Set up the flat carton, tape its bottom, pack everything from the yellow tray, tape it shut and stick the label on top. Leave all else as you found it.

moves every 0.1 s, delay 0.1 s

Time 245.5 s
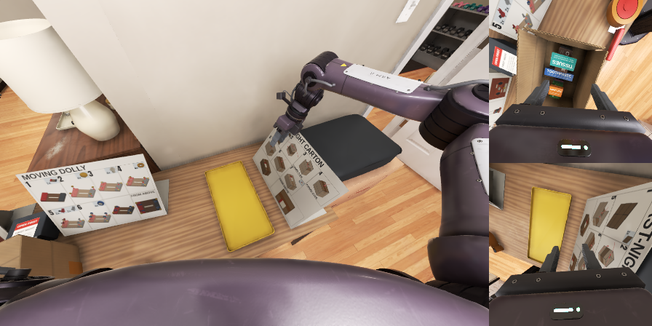C555 R531622361470595496572526564045e591543301 L336622242508599506573498432082e390499228 E500554

L550510538503486492500
L550509538502485492500
L551508537502485492500
L552508537502485493500
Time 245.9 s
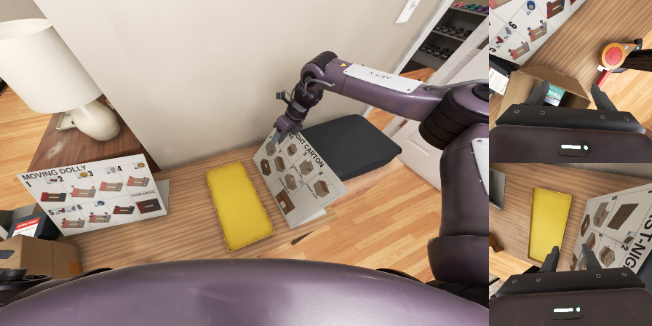C554 R531622361470595496572526564045e592543301 L358627259517598512586491450082e392498225 E500554

L552508537502484493500
L551508537501484493500
L551507536500483493500
L551506536500483494500
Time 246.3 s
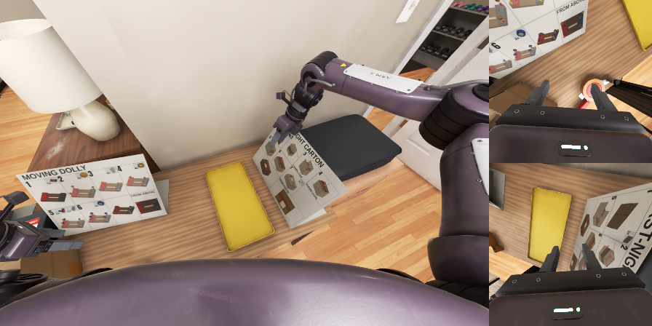C554 R531622361470595496572526564045e591543301 L380630276523595518595482473082e389502222 E500554

L551504536500483495500
L551503535499482495500
L552502535498482496500
L551501535498482498500
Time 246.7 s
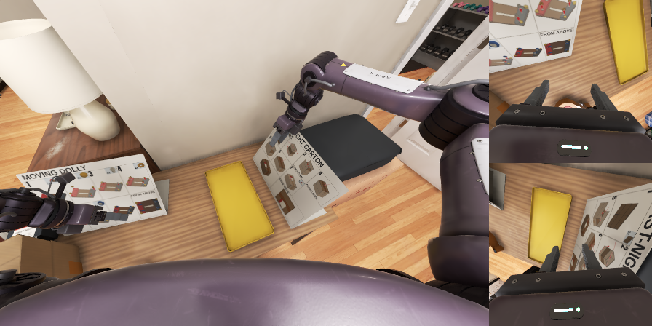C554 R531622361470595496572526564045e591543301 L403632293524594523597475499082e382511224 E500554

L551500534497482499500e475544522
L549499532497483500500e474560527
L539498525498487500500e479563524
L527497518499490500500e487561520
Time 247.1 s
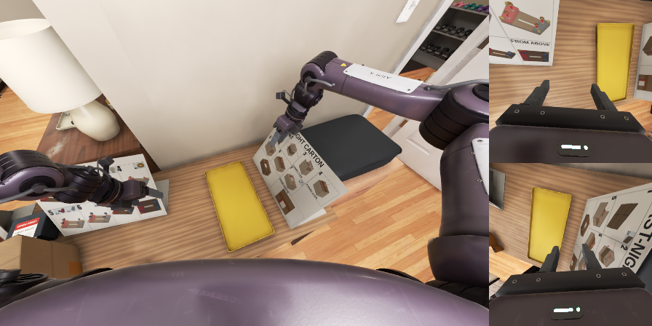C555 R531622361470595496572526564045e591543301 L423632307519595525594475523082e372533233 E500554

L522497514499491501500
L521497512499492501500
L524497514500491499500e510578525
L530496519501490498500e518561536
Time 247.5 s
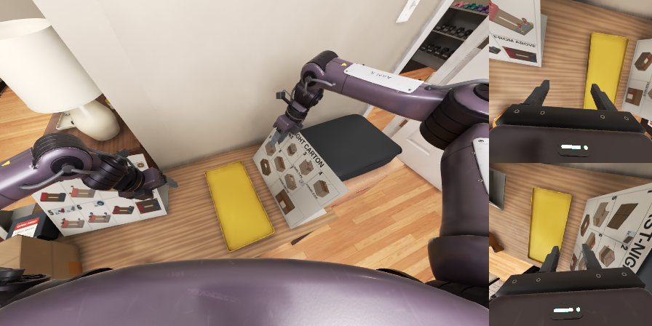C555 R531621361470595496572526564045e592543301 L432631314516595526589475537082e372564242 E500554

L536495523502489497500e520540543
L536494522501489497500e517514545
L532494518500491498500e514496544
R501499498 L528494516499492499500e514489542
